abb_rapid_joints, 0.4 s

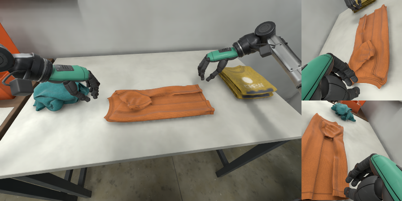R joints 69 45 -36 65 100 -89 -57, 596 -274 87, -8 18 -98, 34 93 14, 8, tips 15 36 125, 21 58 126, 4 59 125, -13 59 122, -28 61 109. L joints 43 56 -21 119 80 -74 -14, 488 173 107, 6 -9 -99, -57 82 -11, 8, tips 15 -35 124, 21 -58 126, 4 -58 125, -13 -59 121, -28 -61 110. Torso joints 180. Base. Head -4 36. Camera 176 -6 422, 67 -6 -74, -7 -100 1
T_ROB_R: MoveAbsJ [69.4,44.9,-36.3,65.1,99.9,-88.8,-57.3], vmax, fine, tool0;
T_ROB_R: g_MoveTo 7.7;
T_ROB_R: Set_thumb [14.5,35.8,124.7];
T_ROB_R: Set_index [21.0,58.3,125.7];
T_ROB_R: Set_middle [4.0,58.6,125.3];
T_ROB_R: Set_ring [-12.6,58.9,121.7];
T_ROB_R: Set_little [-27.7,61.2,109.3];
T_ROB_L: MoveAbsJ [43.0,55.7,-21.2,119.3,80.5,-73.8,-14.0], vmax, fine, tool0;
T_ROB_L: g_MoveTo 8.1;
T_ROB_L: Set_thumb [15.2,-35.0,124.5];
T_ROB_L: Set_index [20.9,-58.3,125.5];
T_ROB_L: Set_middle [4.3,-57.9,124.9];
T_ROB_L: Set_ring [-12.6,-59.3,121.5];
T_ROB_L: Set_little [-27.6,-60.8,109.6];
Set_torso [180.3];
Set_base [0.0,0.0,0.0];
Set_head [-3.9,36.1];

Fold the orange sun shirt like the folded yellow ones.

T_ROB_R: MoveAbsJ [77.7,38.8,-41.3,60.8,92.9,-92.9,-64.3], vmax, fine, tool0;
T_ROB_R: g_MoveTo 7.9;
T_ROB_R: Set_thumb [14.6,35.5,124.8];
T_ROB_R: Set_index [21.1,58.4,125.7];
T_ROB_R: Set_middle [4.0,58.7,125.8];
T_ROB_R: Set_ring [-12.7,59.7,121.8];
T_ROB_R: Set_little [-27.7,61.8,109.4];
T_ROB_L: g_MoveTo 8.2;
T_ROB_L: Set_thumb [15.4,-34.9,124.9];
T_ROB_L: Set_index [20.8,-58.2,125.5];
T_ROB_L: Set_middle [4.3,-58.1,125.0];
T_ROB_L: Set_little [-27.5,-60.7,109.6];
